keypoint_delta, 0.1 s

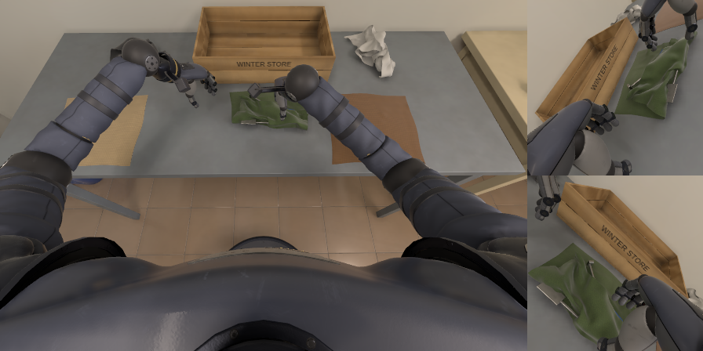R 54 514 471, 0 100 4, -13 -4 99, 60, tips 15 10 125, 21 84 126, 4 85 125, -13 85 122, -27 87 109. L -191 503 500, 0 100 4, -65 3 -76, 54, tips 14 -12 124, 21 -81 126, 4 -81 125, -13 -82 122, -28 -84 109. Base. Head 0 66. Camera 597, 0 91 41, 100 0 0

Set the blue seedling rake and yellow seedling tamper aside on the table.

R500500500501500496500500505t500500500i500500500m500500500r500500500l500499500 L500500500497500497503500503t500500500i500500500m500500500r500500500l500500500 B500500500
